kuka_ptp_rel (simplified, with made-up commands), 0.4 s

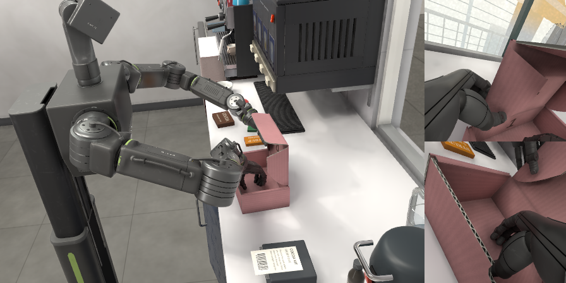R joints 75 22 -107 103 31 -57 76, 481 30 899, 2 1 -100, 89 46 2, 35, tips 13 16 104, 18 63 105, 3 63 105, -10 64 102, -23 65 92. L joints 61 53 -82 94 125 -14 14, 565 105 1004, -7 -87 -48, -100 8 -1, 14, tips 12 -27 104, 18 -53 105, 3 -54 105, -11 -50 102, -23 -50 92. Torso joints 797. Base. Camera 315 -1042 1725, 4 86 -51, 99 -10 -8

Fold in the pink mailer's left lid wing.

R: GRIP(37.8)
R: SET_thumb({thumb_x -0.7, thumb_y -0.9, thumb_z 0.4})
L: PTP_REL {A1 0.20, A2 0.40, A3 1.08, A4 -0.79, A5 0.09, A6 -4.12, A7 -1.98}
L: GRIP(24.0)
L: SET_thumb({thumb_x 0.0, thumb_y 7.6, thumb_z 0.3})
L: SET_index({index_x 0.1, index_y -5.1, index_z 0.1})
L: SET_middle({middle_x 0.0, middle_y -4.4, middle_z 0.0})
L: SET_ring({ring_x -0.1, ring_y -6.4, ring_z 0.3})
L: SET_little({little_x -0.1, little_y -7.5, little_z 0.0})
